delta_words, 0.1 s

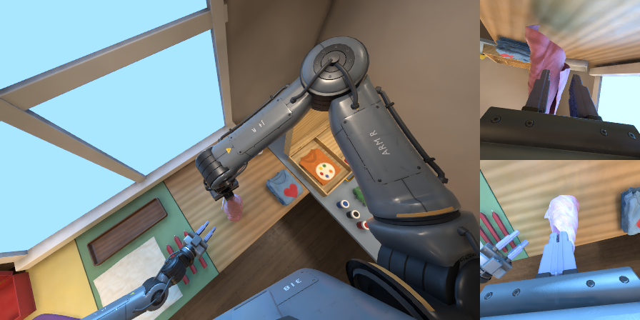R -56 634 133, 0 100 0, 84 0 54, 2. L -140 802 8, 49 52 70, -82 -1 57, 31. Base. Head -25 67. Camera 966, 0 92 40, 100 0 0

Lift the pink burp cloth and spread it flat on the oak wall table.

R right 0 tipaway 0 close 2 L right 16 up 6 away 2 tipaway 2 ccw 7 tipright 1 close 4 B500500500
